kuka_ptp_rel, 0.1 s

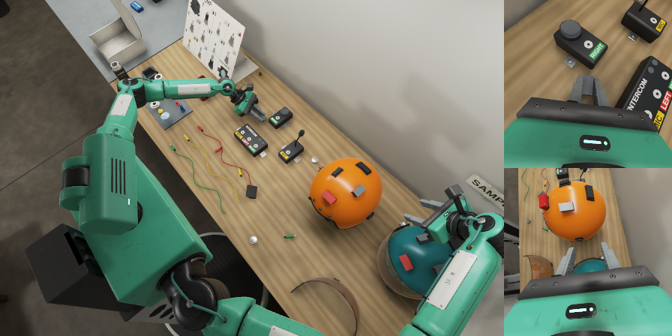R joints 100 63 -94 74 -48 85 -79, 649 -411 331, 5 65 -76, 100 -1 5, 51. L joints 51 57 -71 84 -70 42 -58, 653 308 22, 33 -63 -71, -88 -47 1, 20. Torso joints 659. Base. Camera 202 -427 1205, 20 42 -89, 78 -62 -12

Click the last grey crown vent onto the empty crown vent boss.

L: PTP_REL {A1 1.32, A2 0.44, A3 -0.45, A4 1.15, A5 -1.07, A6 0.54, A7 3.11}
L: GRIP(0.0)
